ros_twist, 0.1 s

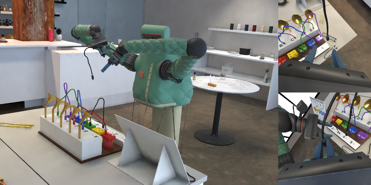R 535 -37 516, 14 72 -69, 79 -50 -36, 12. L 579 40 421, 44 -46 -77, -72 -69 0, 50. Base. Camera 1754 1642 780, -66 -71 -25, -74 67 6

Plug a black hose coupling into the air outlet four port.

right_twist: {linear: {x: 0.000, y: 0.000, z: 0.000}, angular: {x: 0.00, y: 0.00, z: 0.00}}
right_gripper: {position: 0.000}
left_twist: {linear: {x: 0.000, y: 0.000, z: 0.000}, angular: {x: 0.00, y: 0.00, z: 0.00}}
left_gripper: {position: 0.050}
cmd_vel: {linear: {x: 0.000, y: 0.000}, angular: {z: 0.00}}
